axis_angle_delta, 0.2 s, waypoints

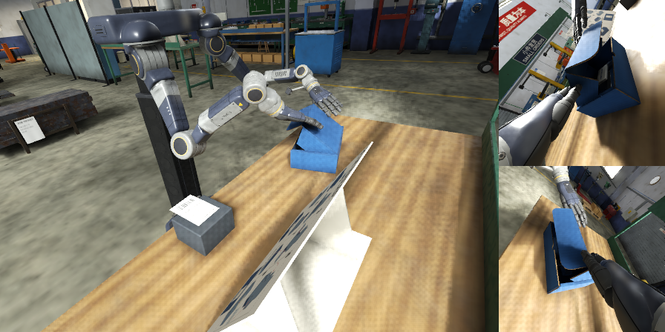R 551 -152 132, 11 0 -99, 63 77 7, 30, tips 56 104 75, 27 143 97, 5 154 102, -17 145 97, -40 123 85. L 614 189 83, 44 -9 -89, -44 85 -30, 29, tips 55 -104 75, 28 -144 97, 5 -153 102, -18 -144 97, -40 -121 88. Base. Camera 743 -905 521, -37 77 -53, 92 38 -8

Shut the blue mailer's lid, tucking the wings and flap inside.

right position: -0.1 0.0 -0.6; rotation: 0.86 -0.38 0.35 0.2; gripper: 3.0; thumb: 0.0 0.0 -0.1; index: 0.0 0.1 -0.2; middle: 0.0 0.0 0.0; ring: 0.0 -0.1 0.1; little: 0.0 0.0 0.0
left position: -2.8 0.6 4.3; rotation: -0.04 0.62 0.79 8.0; gripper: 2.8; thumb: 0.2 0.0 -0.1; index: 0.0 0.2 0.1; middle: 0.0 0.0 0.0; ring: 0.0 0.0 0.0; little: -0.1 -0.2 -0.3
base: 0.0 0.0 0.0
